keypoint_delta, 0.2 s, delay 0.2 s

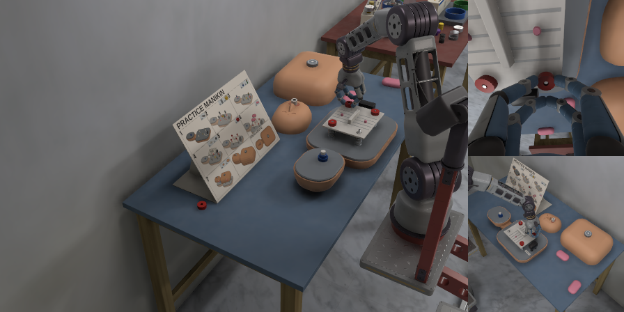R 397 986 1647, 12 98 16, -79 0 61, 22, tips 19 -18 146, 18 19 147, -18 5 142, -18 -5 142. Base. Camera 1108, -3 60 80, 100 5 0

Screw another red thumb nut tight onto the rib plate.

R497501508486500461553500464t499523489i500466483m500482490r500517490 B500500500
